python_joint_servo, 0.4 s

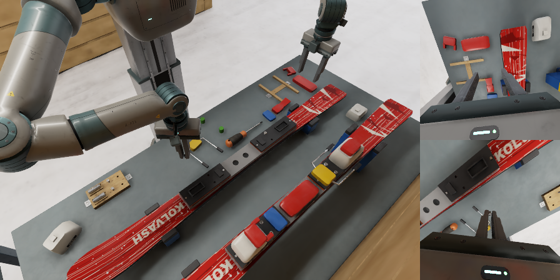R joints 73 44 -102 129 65 -79 -49, 426 -187 122, 0 0 -100, -67 -74 0, 9. L joints 89 74 -115 120 76 -68 -42, 448 434 146, 0 0 -100, 100 0 0, 68. Torso joints 892. Base. Camera 833 -361 801, -48 33 -81, 62 78 -4
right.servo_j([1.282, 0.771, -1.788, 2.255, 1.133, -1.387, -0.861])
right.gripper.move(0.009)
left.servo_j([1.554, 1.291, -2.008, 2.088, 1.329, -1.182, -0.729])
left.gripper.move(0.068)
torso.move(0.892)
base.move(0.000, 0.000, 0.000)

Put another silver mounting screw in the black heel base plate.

right.servo_j([1.389, 0.421, -1.798, 1.995, 1.282, -1.364, -1.554])
right.gripper.move(0.000)
left.servo_j([1.553, 1.292, -2.009, 2.089, 1.329, -1.180, -0.729])
